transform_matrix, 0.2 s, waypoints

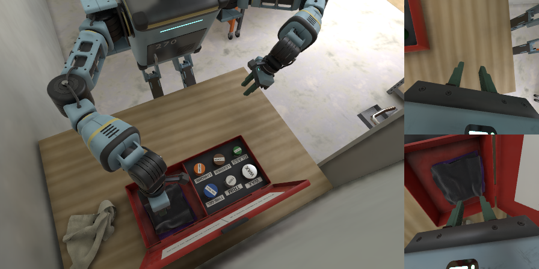R 692 -316 960, 24 -7 -97, 97 2 24, 37. L 420 161 978, -15 -39 -91, -94 34 1, 36. Base. Camera 838 -279 1690, -38 24 -89, 44 90 5
right matrix: 0.001 0.971 0.240 0.692 0.998 0.016 -0.069 -0.316 -0.070 0.240 -0.968 0.960; gripper: 0.037
left matrix: -0.304 -0.940 -0.153 0.420 -0.854 0.340 -0.394 0.161 0.423 0.011 -0.906 0.978; gripper: 0.036
base: 0.000 0.000 0.000

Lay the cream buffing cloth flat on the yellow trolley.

right matrix: 0.004 0.983 0.184 0.669 0.994 0.015 -0.107 -0.325 -0.108 0.183 -0.977 0.983
